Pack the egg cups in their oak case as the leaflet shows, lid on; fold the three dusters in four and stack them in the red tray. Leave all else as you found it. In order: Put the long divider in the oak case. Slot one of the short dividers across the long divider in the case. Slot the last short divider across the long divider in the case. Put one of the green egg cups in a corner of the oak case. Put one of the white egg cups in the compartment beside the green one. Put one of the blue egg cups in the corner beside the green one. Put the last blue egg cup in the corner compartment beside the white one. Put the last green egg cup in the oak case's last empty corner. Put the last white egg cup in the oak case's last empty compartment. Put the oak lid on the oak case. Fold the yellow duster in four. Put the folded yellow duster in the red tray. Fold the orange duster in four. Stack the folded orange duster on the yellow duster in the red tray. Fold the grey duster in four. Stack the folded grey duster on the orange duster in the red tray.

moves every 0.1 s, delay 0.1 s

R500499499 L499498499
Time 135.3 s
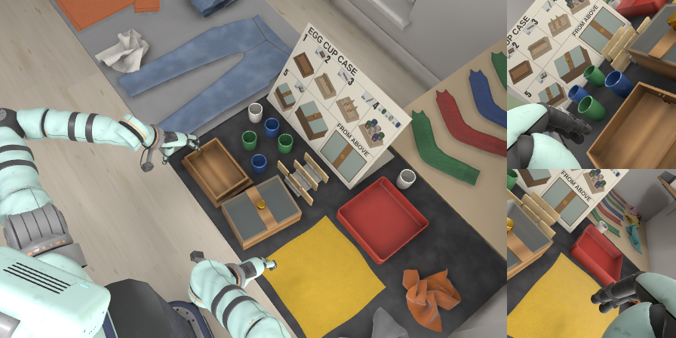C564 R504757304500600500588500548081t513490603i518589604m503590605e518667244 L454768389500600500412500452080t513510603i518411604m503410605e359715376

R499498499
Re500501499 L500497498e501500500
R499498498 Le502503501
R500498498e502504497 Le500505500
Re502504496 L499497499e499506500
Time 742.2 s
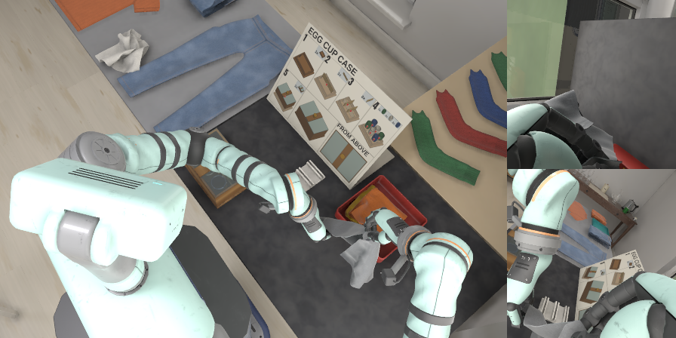C564 R567716316484599505471491595000t516536603i517549605m503547604e566713234 L545752334532584544453473584000t513463603i518454605m503454604e468732375

R497503493501497502500 L492492504501507507500
R497504493500497503500 L493492504501507507500
R496504493500497503500 L493493504501506506500
R496504494500496503500 L493492504501506506500
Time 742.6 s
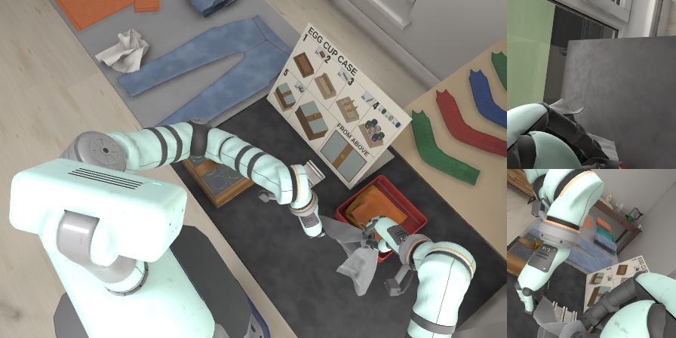C564 R566719313480598505467489594000t516536603i517549605m503547604e565715231 L542750335528586542466468588000t513463603i518454605m503454604e470728379

R496504494500496502500 L492492504501507506500
R495505494500497502500e495508499 L492492503501507506500
R495505495501497503500e495509499 L492492503502507507500
R495506496501497503500 L493492504502507507500
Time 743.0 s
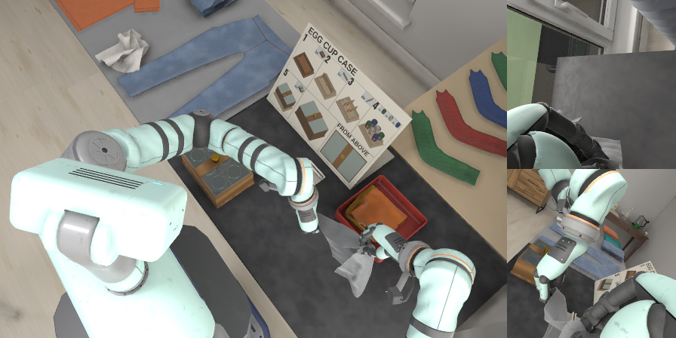C564 R565721310476597504463487592000t516536603i517549605m503547604e564717229 L539747337525588541478464591000t513463603i518454605m503454604e472723382

R494507495500497502500 L493493504501506506500
R493506496500496502500 L493493504501506506500
R493506497500496502500 L492492503501507506500
R493506497500497503500 L492492503501507507500
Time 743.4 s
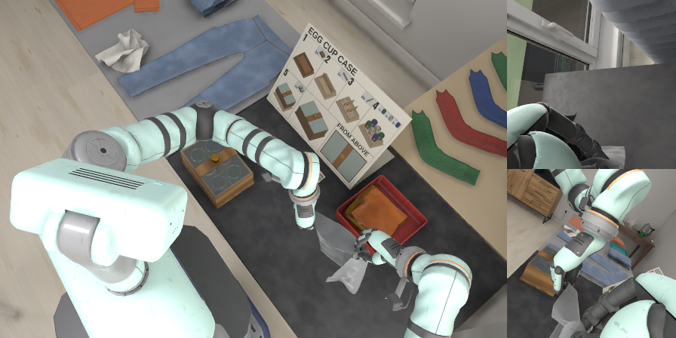C564 R563725309472596504458485590000t516536603i517549605m503547604e562719228 L536744338520589541491460591000t513463603i518454604m503454604e474717385

R493506497501497503500 L492492503501506507500
R493507498501497502500 L493493504502506506500
R492508498500497502500 L493493504502507506500
R492507498500497503500 L492492504501507506500
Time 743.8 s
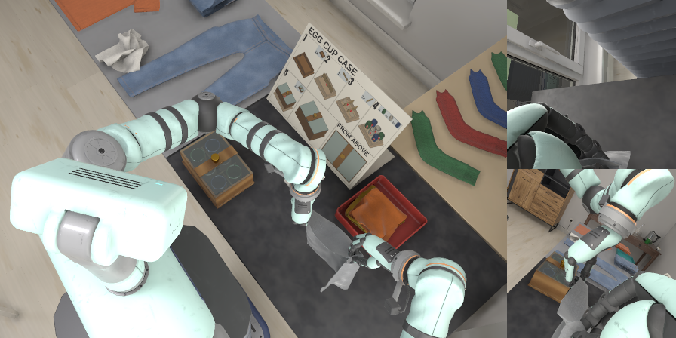C564 R560728307468595503455482587000t516536603i517549605m503547604e560722227 L533741340516590541504458591000t513463603i518455604m503454604e476712387

R491507499501496503500 L492492504501507506500
R491507500501496502500 L492493503501507507500
R491507500500497502500 L492493503501506507500e505490500
R490508501500497503500 L493492504501506506500e505491500
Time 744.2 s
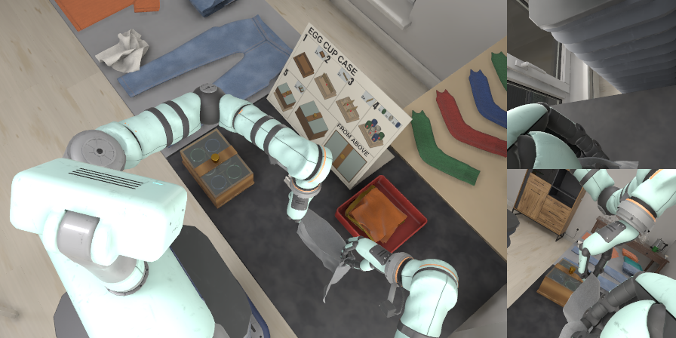C564 R557732307464593502451479585000t516536603i517549605m503547604e559724227 L530739341511591541518458589000t513463603i518455604m503454604e478706388

R490507501501497503500 L493492503501507506500
R492506501501497502500 L494494503501505505500
R494504501 L495495502501503504500
R496501501 L496497501501502502500
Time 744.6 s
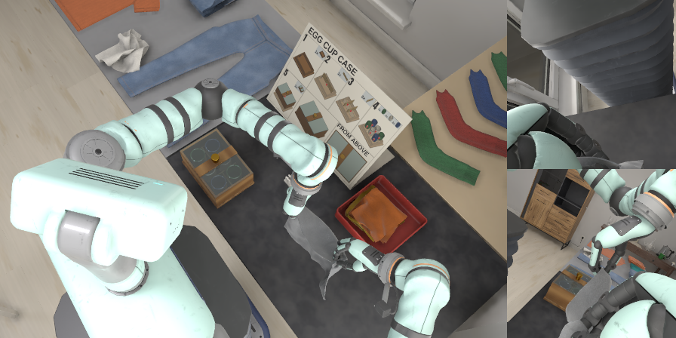C564 R553736307461592501448477582000t516536603i517549605m503547604e557727227 L528736343507591541529459586000t513463603i518455604m503454604e480702389

L498498500
hold
hold
hold
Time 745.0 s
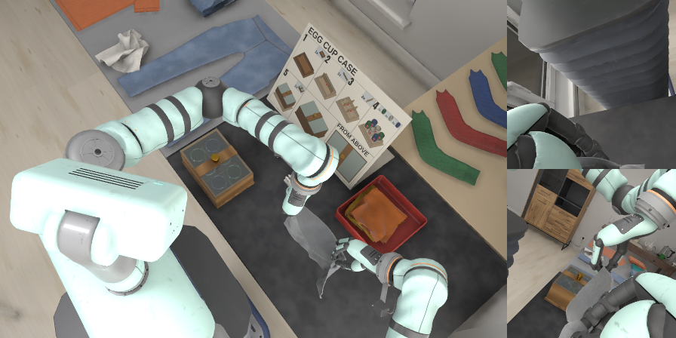C564 R553736307461592501448477582000t516536603i517549605m503547604e556728228 L527736343507591542531458586000t513463603i518455604m503454604e480700389

hold
hold
hold
hold
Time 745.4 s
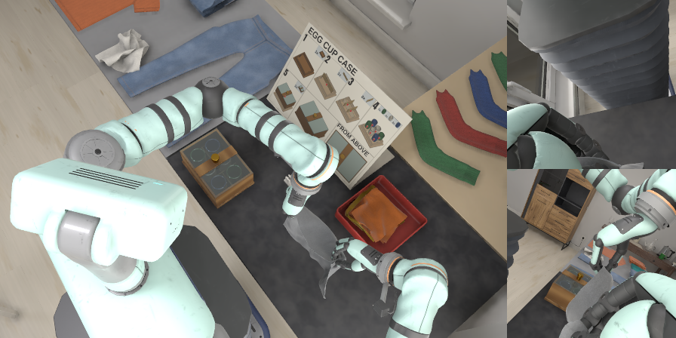C564 R553736307461592501448477582000t516536603i517549605m503547604e556728228 L528736343506591542531458586000t513463603i518455604m503454604e480700389

hold
hold
hold
hold
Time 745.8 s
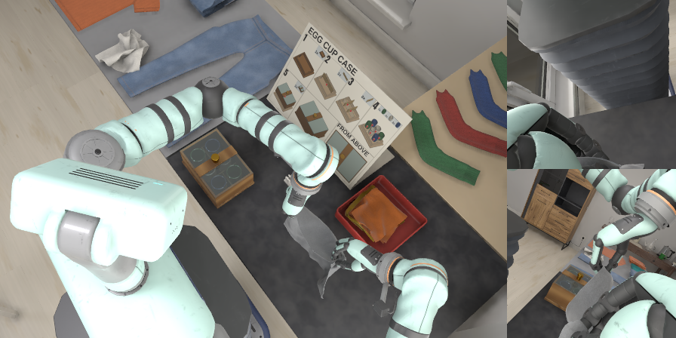C564 R553736307461592501448477582000t516536603i517549605m503547604e556728228 L528736343506591542531458586000t513463603i518455604m503454604e480700389

hold
hold
hold
hold
hold
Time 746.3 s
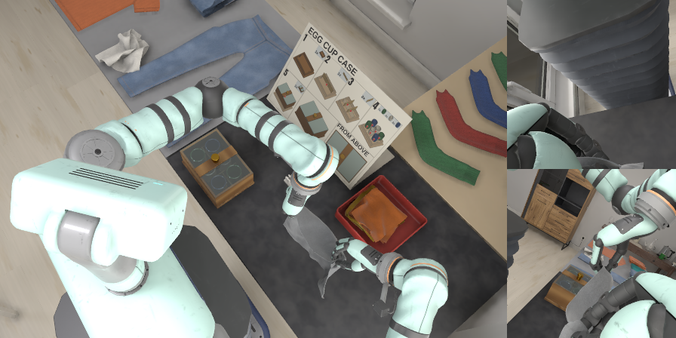C564 R553736307461592501448477582000t516536603i517549605m503547604e556728228 L528736343506591542531458586000t513463603i518455604m503454604e480700389

hold
hold
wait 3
R496502497 L496502498
R493505495 L492505495
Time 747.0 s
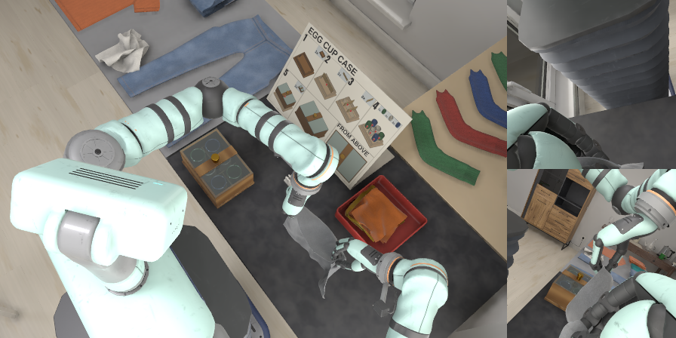C564 R553736307461592501448477582000t516536603i517549605m503547604e556728227 L527736343506591542531458586000t513463603i518455604m503454605e480701389

R492508493 L490509493
R491511493e490509496 L489512493
R492512494e490510497 L490512494
R494512496500499500500e492508498 L493512495
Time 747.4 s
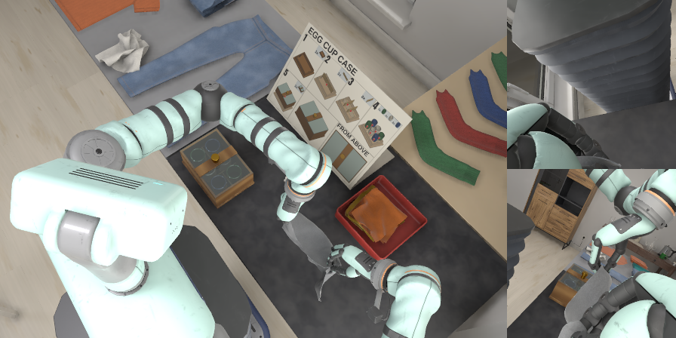C564 R550740305461592501448477582000t516536603i517549605m503547604e553731225 L524740340507591542531458586000t513463603i518455604m503454605e479704389

R496513497e493507499 L495513497
R498513498e493506500 L496513499
R499513499e494506502 L498514500
R500513501 L500514501
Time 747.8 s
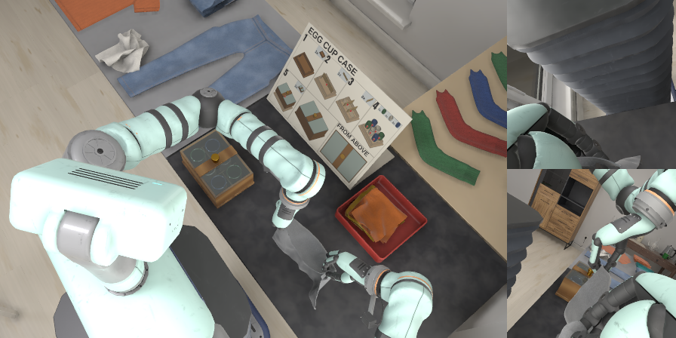C564 R549746303461592501448477582000t516536603i517549605m503547604e549734224 L522746338506591542531458586000t513463603i518455604m503454605e477709388

R503513503 L503512502
R505511505 L505510505
R507508507 L507508507501500499500
R509505508500500499500 L509506508
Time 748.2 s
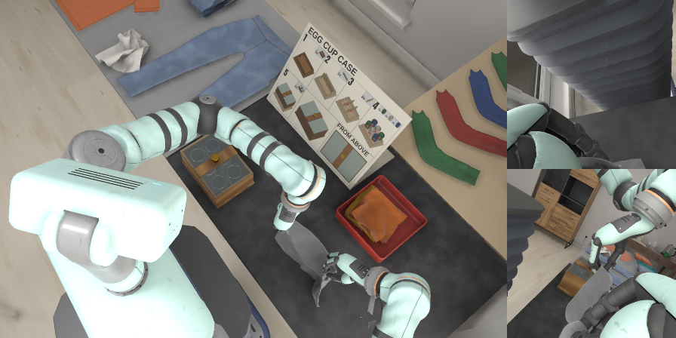C564 R551753305460592501448477582000t516536603i517549605m503547604e548736226 L524753340506591542531458586000t513463603i518455604m503454605e476714385

R511503509500500498500 L511504509501500499500e501506495
R512502510500500498500 L512503509501501498500
R512503510500500498500 L512503509
R512504509500501498500 L511503510
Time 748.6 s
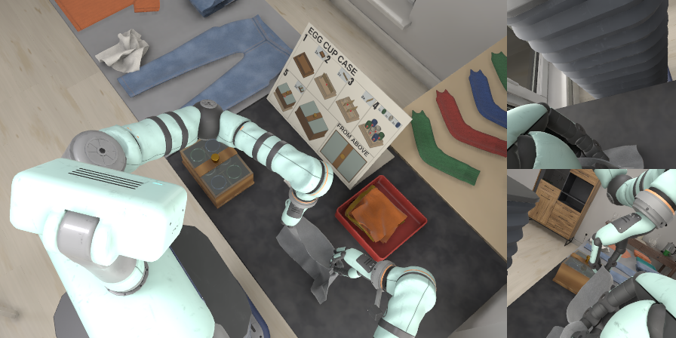C564 R556755308462592501447477582000t516536603i517549605m503547604e550735230 L529755343508590543530457585000t513463603i518455604m503454605e476716384

R510505508500501498500 L510505509501500498500
R509506507501500498500 L509506507
R508507507501500497500 L508508506501500498500
R507509507500500497500 L507510506
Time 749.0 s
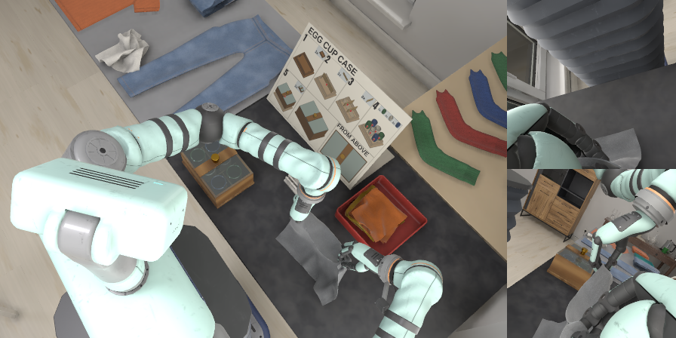C564 R561759313464593501447478582000t516536603i517549605m503547604e551735236 L535759348509590544530456585000t513463603i518455604m503454605e477717382

R507511506500500498500e497503513 L507511506501501498500
R507511506500500498500 L507511506502501498500
R506511506500500497500 L507511506
R506512506 L506512505501500498500
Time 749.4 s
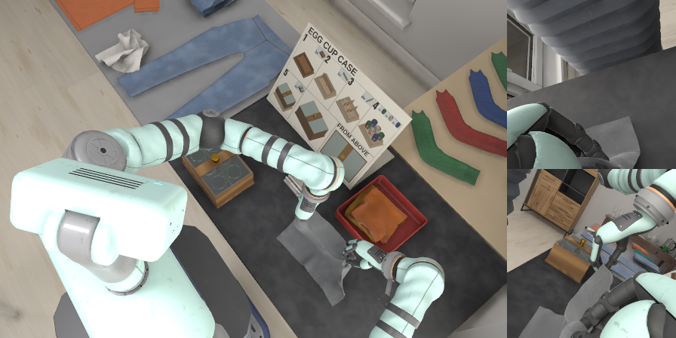C564 R565764316467594501446480582000t516536603i517549605m503547604e550736241 L539764351511588545530454583000t513463603i518455604m503454605e478720379

R506512505501501498500 L506512505501500498500
R506511505501501497500 L506512505
R506511505 L506511505501500498500
R506511506500500498500 L505511505
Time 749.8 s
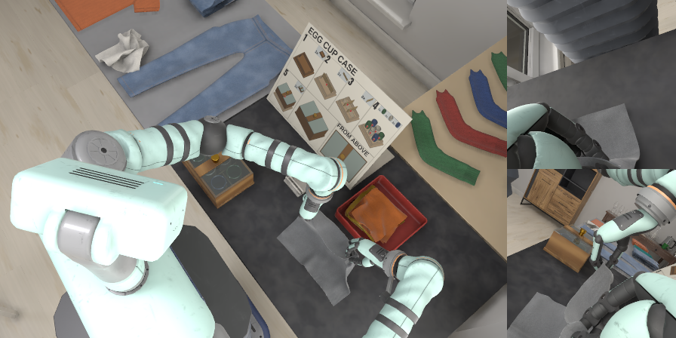C564 R568770318469595502446480582000t516536603i517549605m503547604e549736244 L541770353512588546529453583000t513463603i518455604m503454605e478722376

R506511505500500498500 L505512505501501499500
R505512504500500498500 L505512504501501499500
R505512505500500497500 L505512504502500498500
R504511504 L504512504
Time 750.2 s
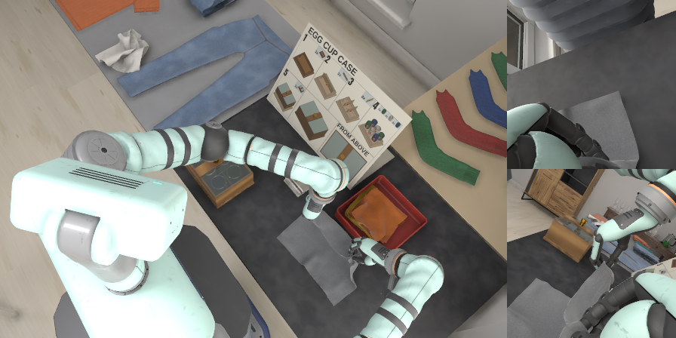C564 R571776320471596502445481582000t516536603i517549605m503547604e549736249 L544776355514587547529451582000t513463603i518455604m503454605e479723374

R503509503501500498500 L503509503
R502506502 L502506502
R500502501 L500502501500501499500
hold
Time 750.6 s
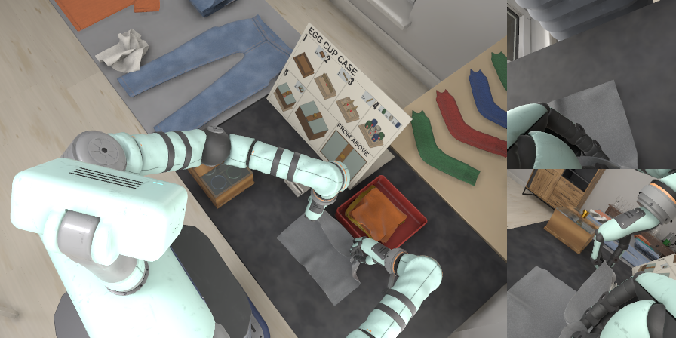C564 R573780322473596503445482581000t516536603i517549605m503547604e549735252 L547780357515586548528450582000t513463603i518455604m503454605e480724371

hold
hold
hold
hold
R498500498500500499500 L498500498501500499500
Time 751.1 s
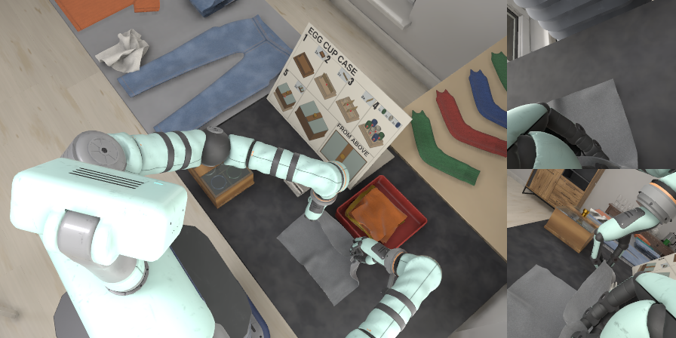C564 R573781322474596503445482582000t516536603i517549605m503547604e549735252 L547781357516586548528450582000t513463603i518455604m503454605e479725371

R496502495500500498500 L496502495
R494503492500500497500 L494504492501500498500
R493505491500500497500 L492505491502500497500
R493505490501500497500 L492506491502500498500
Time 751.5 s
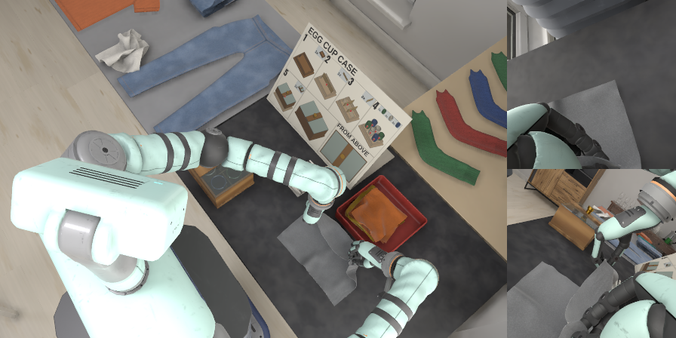C564 R572782319477597503444484582000t516536603i517549605m503547604e547737249 L545783354518585550527447581000t513463603i518455604m503454605e478726371

R493505490501500497500 L493506490501500498500e494509495
R494506490500500497500 L493505490501500498500
R494506490500500497500 L493505490502500498500
R494505489501500498500 L493506489502501498500
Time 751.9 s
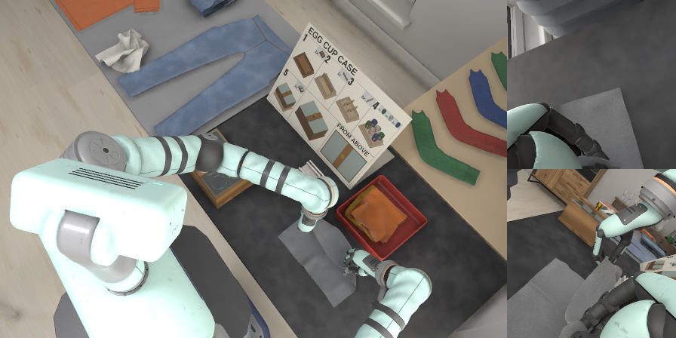C564 R570785315482598504444486581000t516536603i517549605m503547604e544740244 L543785350520583552526444579000t513463603i518455604m503454605e475730370

R494504488501500498500 L494505489501501498500
R494504488500500497500 L494504489501500498500
R494505489500500497500 L494505489502500498500
R494505490500500497500 L494505489502501498500
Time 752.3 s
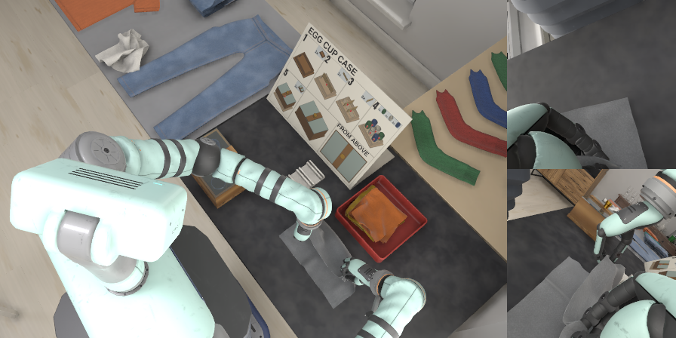C564 R567789309486599505443488581000t516536603i517549605m503547604e540744237 L540789345523581554524441577000t513463603i518455604m503454605e473733368

R493505490500500497500 L493505490501501498500
R493505491501500497500 L492506491501500498500
R492506492501500497500e488506494 L492506492501500498500
R492506493500500498500e488506496 L493506493501501498500
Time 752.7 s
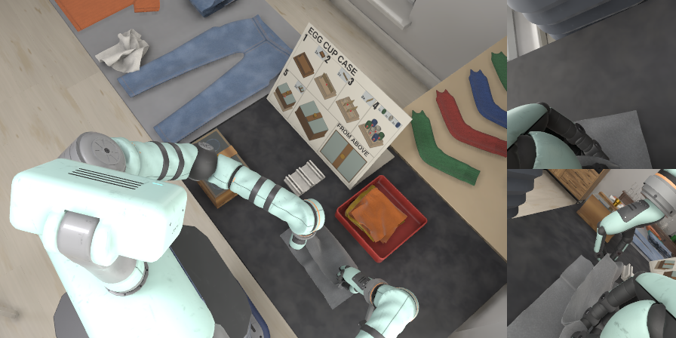C564 R565791305490599506443489581000t516536603i517549605m503547604e537745233 L538791341526579555523439576000t513463603i518455604m503454605e471735367

R492506493500500498500 L492507493501501498500
R491507494500500498500 L491508493501500498500
R492507494500500498500 L492507493501500499500
R493505495500500498500 L493505495501500499500
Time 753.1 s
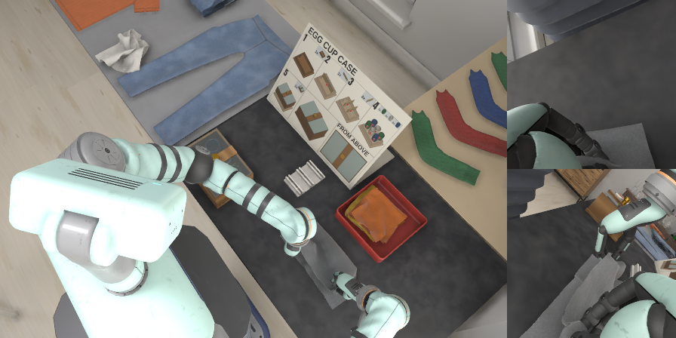C564 R562795303493600506443491581000t516536603i517549605m503547604e532748230 L535795338528577557522437575000t513463603i518455604m503454605e469737366

R495504497 L495503497
R497501499 L497501498
hold
hold
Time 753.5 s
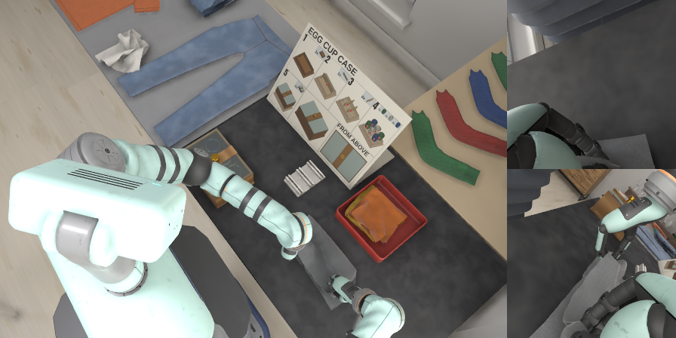C564 R561797301494600506443492581000t516536603i517549605m503547604e530749229 L534797336529577557522437574000t513463603i518454604m503454605e468739365

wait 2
R498494501499499499500 L499494502
R498490503498499499500 L499490503499500501500
R498486505497498500500 L500485505498500503500
R498482507496497501500 L500482506498500503500
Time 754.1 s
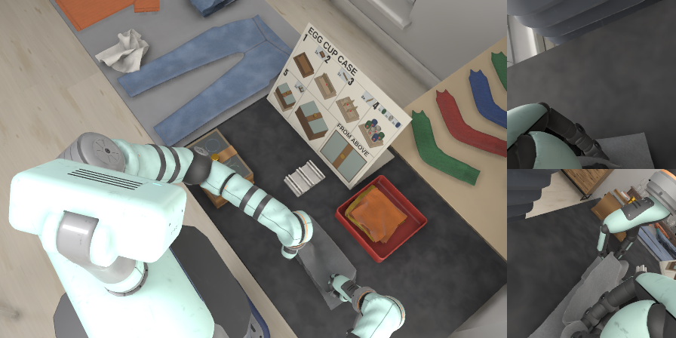C564 R561795302495600505442494581000t516536603i517549605m503547604e531748229 L534795337528577557522437575000t513463603i518454604m503454605e468738366

R498481507495497501500 L500481506498500503500
R498481506495497500500 L501481507498499503500
R499481506495497500500 L501481507498499503500
R499482507495498501500 L501482507498499503500
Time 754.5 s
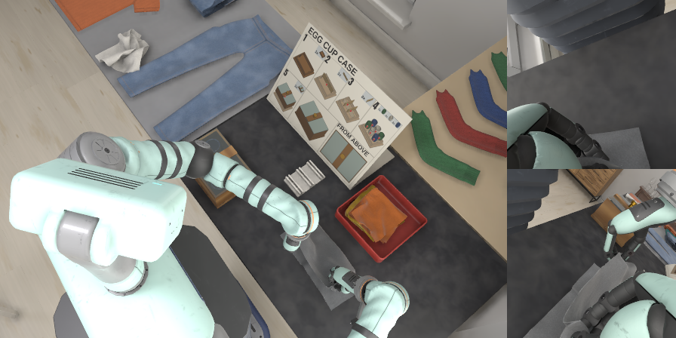C564 R560787304495600497438499579000t516536603i517549605m503547604e536745231 L534787340524581554525441577000t513463603i518455604m503454605e469735369

R500482507495498501500 L502482507498500503500
R500481507495497501500 L502482506498500503500
R500481508496497500500 L502481507498499502500e505493504
R500482508496498500500 L502482508499499502500
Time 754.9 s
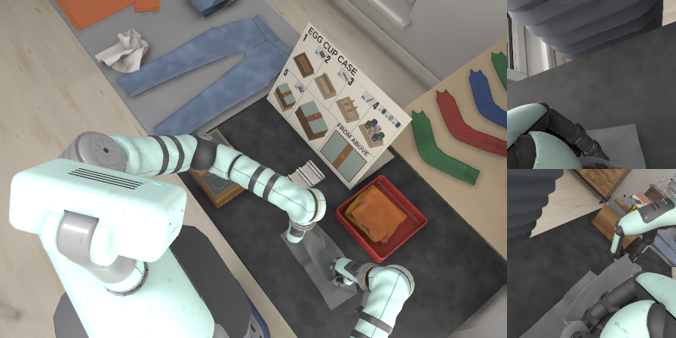C564 R561779308494599489435505576000t516536603i517549605m503547604e545740235 L535779343520584551527445579000t513463603i518455604m503454605e472731372

R500482507496498501500e512491512 L502482508499500502500
R501482507496498501500 L503482507499500502500
R502483508496498500500 L504482507499499502500
R503483509496498500500 L504482508499499501500
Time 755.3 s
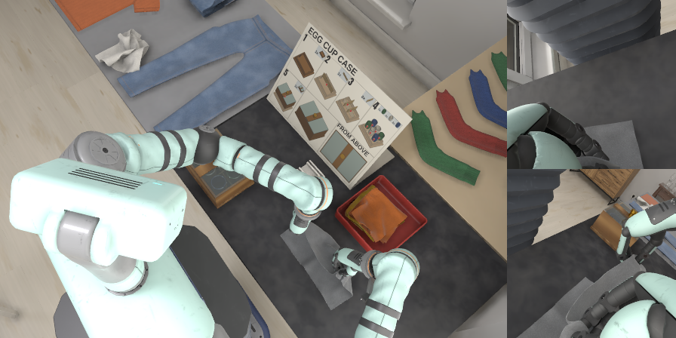C564 R561772310494598483433509574000t516536603i517549605m503547604e549737239 L536772346517585550528447580000t513463603i518455604m503454605e474727375

R503482509496498501500 L504483508498500501500
R503482508496498501500 L504483508498500502500
R502486506497498500500 L503486507
R501491504498499500500 L501490504
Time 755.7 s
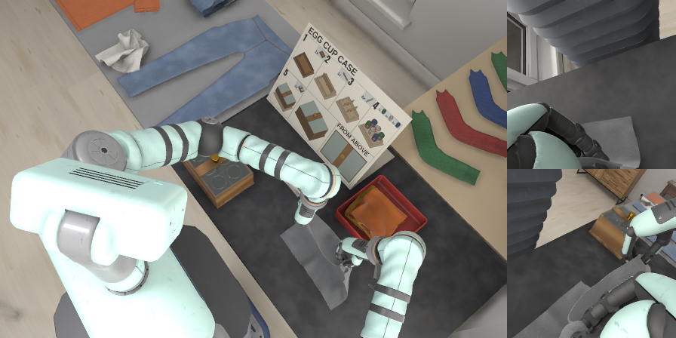C564 R563765314494597477430513571000t516536603i517549605m503547604e555730244 L539765349515587548529450582000t513463603i518455604m503454605e477722377

R499494502 L500494502500500501500
hold
R499498500
hold
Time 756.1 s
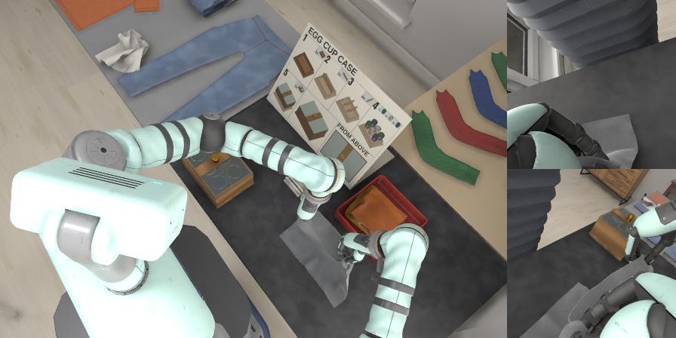C564 R563763315494597475430514570000t516536603i517549605m503547604e556728246 L539763351514587547529451582000t513463603i518455604m503454605e478720378

hold
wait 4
R502501502 L501501501500500499500
R505504504499500499500 L503504503
R507507506 L504507505501500498500
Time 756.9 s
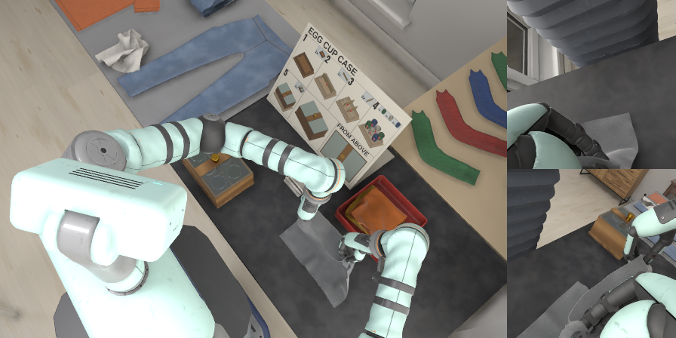C564 R564764316494597475430514570000t516536603i517549605m503547604e556728247 L540764351514587547529451582000t513463603i518455604m503454605e478721378

R508509507 L506509505502500497500
R509509507500500500500 L507510505502500497500
R509509507 L506510505
R509510507 L506510505502501498500
